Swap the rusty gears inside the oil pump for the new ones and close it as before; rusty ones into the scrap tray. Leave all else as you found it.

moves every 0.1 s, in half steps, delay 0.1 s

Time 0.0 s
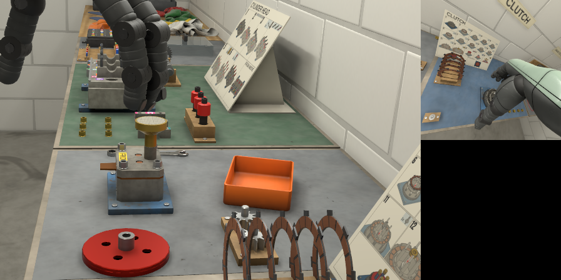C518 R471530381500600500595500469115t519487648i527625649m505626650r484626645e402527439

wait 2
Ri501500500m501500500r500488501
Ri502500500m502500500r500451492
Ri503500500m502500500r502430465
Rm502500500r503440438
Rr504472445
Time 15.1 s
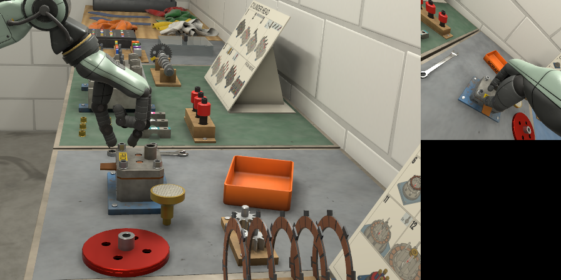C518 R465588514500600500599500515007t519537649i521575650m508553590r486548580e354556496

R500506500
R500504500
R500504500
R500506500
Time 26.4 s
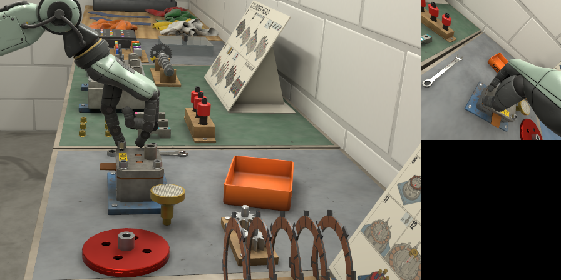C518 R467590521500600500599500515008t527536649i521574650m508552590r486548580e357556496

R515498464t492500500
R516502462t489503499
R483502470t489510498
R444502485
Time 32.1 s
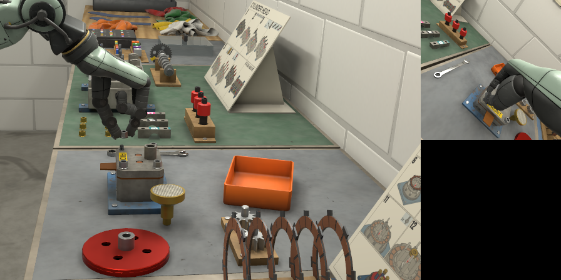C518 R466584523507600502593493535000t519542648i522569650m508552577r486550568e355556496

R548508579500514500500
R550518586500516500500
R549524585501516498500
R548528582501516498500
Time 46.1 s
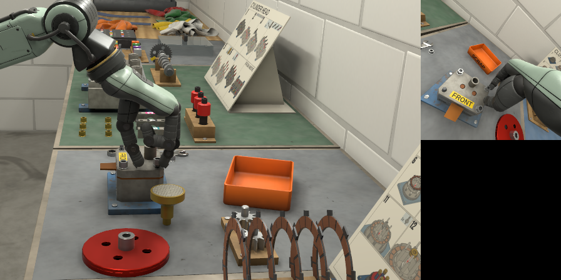C518 R479590498500600500599500514011t519538648i520583651m508553590r486549579e366556496

R482500537i501490498
R518500526i502489498
R559502512i501495499
R552502491i500501500
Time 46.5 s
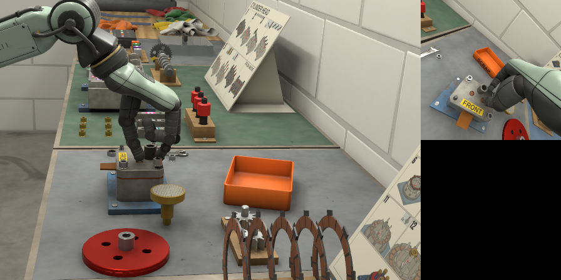C518 R484590504500600500599500515006t519538648i521572650m508553590r486549579e371555496

R518502476
R502498471
R504498468
R515498464t492500500
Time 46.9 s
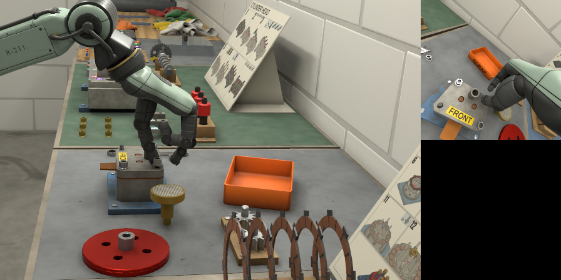C518 R485590500500600500599500515009t528535649i521574650m508553590r486549579e374555495

R516500462t489503499
R483500467t488509498
R444502485t496508498
R451498508t501502500
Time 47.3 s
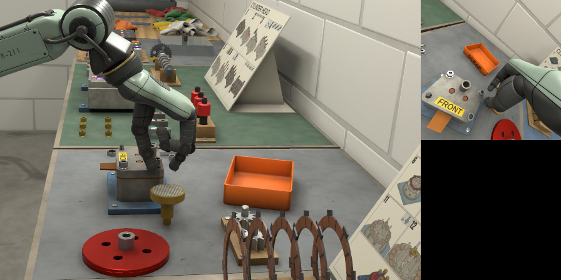C518 R481590493500600500599500515006t516538648i521574650m508553590r486549579e369555495

R481498526t504499500
R495500529
R495504534
R485504536
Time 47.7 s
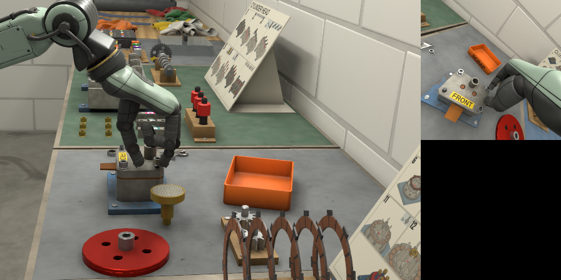C518 R479590498500600500599500514011t519538648i520582651m508553590r486549579e366556496

R482500534i501491499
R518500523t500500501i501491499
R559500512i500497500
R552502494i500501500
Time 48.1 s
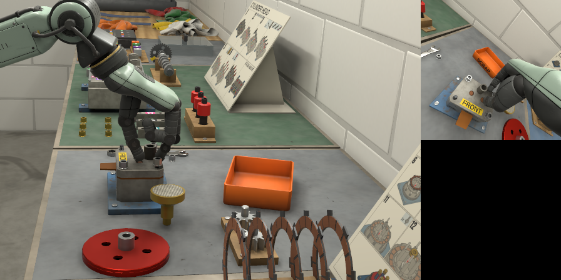C518 R483590504500600500599500515006t519537649i521572650m508553590r486549579e371555496

R520502477
R502500471i500502500
R504498468t496501499
R515500464t493502499
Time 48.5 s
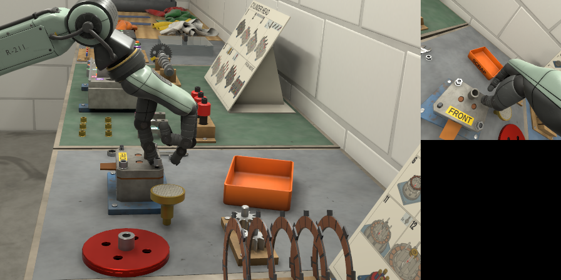C518 R485590499499600500599501515012t526533650i521574650m508553590r486549579e374555495

R519502464t492506498
R498502476t495510498
R467500490t500503499
R467496497
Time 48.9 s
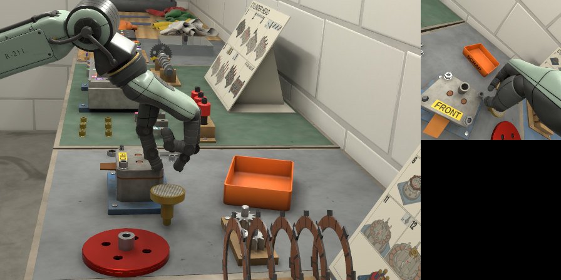C518 R484590494500600500599500515006t517539648i521575650m508553590r486549579e372555495

Rt502498501
hold
hold
hold
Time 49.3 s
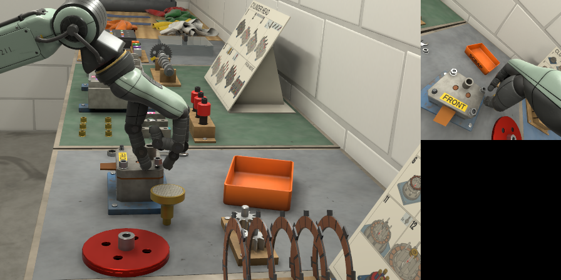C518 R483590493500600500599500515008t519537649i521575650m508553590r486549579e371555495

hold
hold
hold
R498500509501492496500
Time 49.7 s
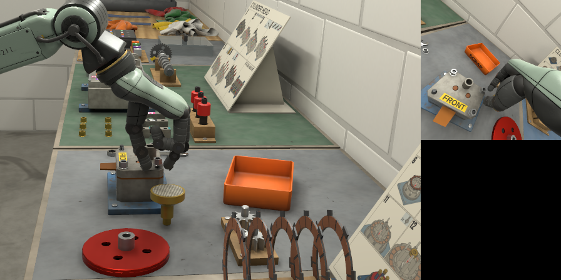C518 R482590494500600500599500515008t519537649i521575650m508553590r486549579e371555495

R496500519502486491500
R493498522502484491500
R494498521503484492500
R496498512
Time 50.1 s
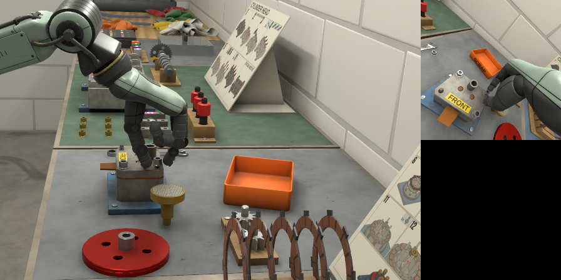C518 R482589498506600502596494526008t519537649i521575650m508553590r486549579e368555495

R499500504501498498500
hold
R500500500
Rt501503500i500498500
